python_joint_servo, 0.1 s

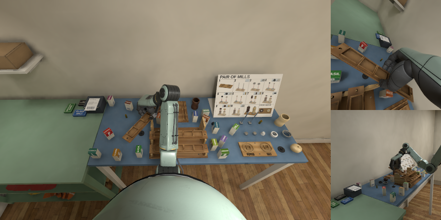R joints -3 22 111 34 -106 -40, 594 147 193, 2 4 -100, 50 86 4, 35, tips 19 29 148, 30 83 150, 9 85 150, -13 51 70. Torso joints 722. Base. Head 5 50. Camera 107 6 837, 64 5 -77, 8 -100 0
arm.servo_j([-0.049, 0.385, 1.931, 0.587, -1.845, -0.695])
arm.gripper.move(0.035)
arm.move_thumb(0.019, 0.029, 0.148)
arm.move_index(0.030, 0.083, 0.150)
arm.move_middle(0.009, 0.085, 0.150)
arm.move_ring(-0.013, 0.051, 0.070)
torso.move(0.722)
base.move(0.000, 0.000, 0.000)
head.move(0.080, 0.879)

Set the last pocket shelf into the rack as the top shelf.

arm.servo_j([0.006, 0.373, 2.000, 0.537, -1.860, -0.607])
arm.gripper.move(0.021)
arm.move_thumb(0.023, 0.058, 0.140)
arm.move_index(0.029, 0.069, 0.146)
arm.move_middle(0.008, 0.069, 0.144)
